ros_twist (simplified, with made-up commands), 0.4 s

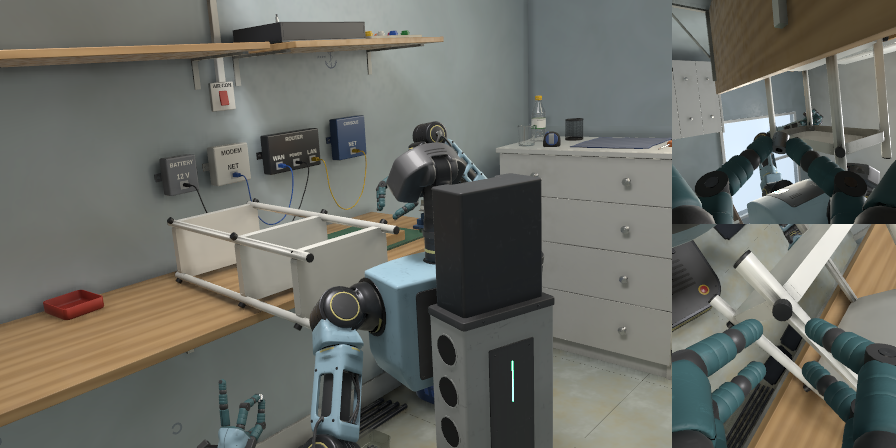R 327 -50 1010, -12 66 -74, 49 69 53, 29, tips 18 -22 131, 19 23 131, -19 22 131, -19 -23 131. L 271 376 643, 61 -61 50, -24 46 85, 112, tips 19 92 115, 19 -92 115, -19 -16 133, -19 8 131. Base. Camera -997 732 1346, 88 -42 -23, -45 -89 -8

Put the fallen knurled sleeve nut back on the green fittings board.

right_twist: {linear: {x: 0.000, y: 0.000, z: 0.000}, angular: {x: 0.00, y: 0.00, z: 0.00}}
right_gripper: {position: 0.029}
right_thumb: {thumb_x: 0.000, thumb_y: 0.000, thumb_z: 0.000}
right_index: {index_x: 0.000, index_y: 0.000, index_z: 0.000}
right_middle: {middle_x: 0.000, middle_y: 0.000, middle_z: 0.000}
right_ring: {ring_x: 0.000, ring_y: 0.000, ring_z: 0.000}
left_twist: {linear: {x: -0.004, y: 0.021, z: -0.005}, angular: {x: 0.02, y: 0.01, z: 0.04}}
left_gripper: {position: 0.112}
left_thumb: {thumb_x: 0.000, thumb_y: 0.000, thumb_z: 0.000}
left_index: {index_x: 0.000, index_y: 0.000, index_z: 0.000}
left_middle: {middle_x: 0.000, middle_y: 0.000, middle_z: 0.000}
left_ring: {ring_x: 0.000, ring_y: 0.000, ring_z: 0.000}
cmd_vel: {linear: {x: 0.000, y: 0.000}, angular: {z: 0.000}}
